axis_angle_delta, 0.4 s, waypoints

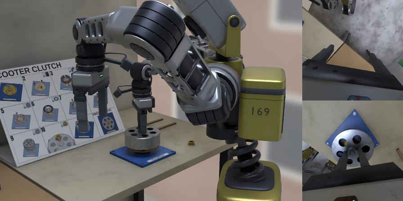R 344 -230 101, 0 0 -100, 51 -86 0, 32. L 319 248 296, 0 0 -100, 0 100 0, 110. Base. Camera -76 1138 618, 26 -92 -28, -96 -27 -1

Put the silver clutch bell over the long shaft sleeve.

right position: 0.0 0.1 -0.6; rotation: 0.72 -0.67 -0.20 0.1; gripper: 0.0
left position: 0.0 0.0 0.0
base: 0.0 0.0 0.0
